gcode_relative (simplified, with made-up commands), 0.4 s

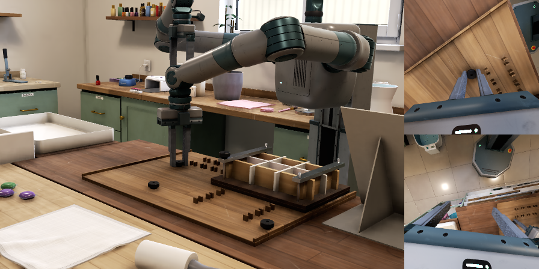R 468 -233 273, 0 0 -100, 0 100 0, 128. L 630 111 26, 0 0 -100, -100 8 0, 29. Base. Camera 1249 1432 425, -46 -87 -21, -89 46 3

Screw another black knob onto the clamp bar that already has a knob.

T2 G91 G1 X-10.8 Y6.4 Z52.9 A0.1 B0.0 C7.5 S0.1
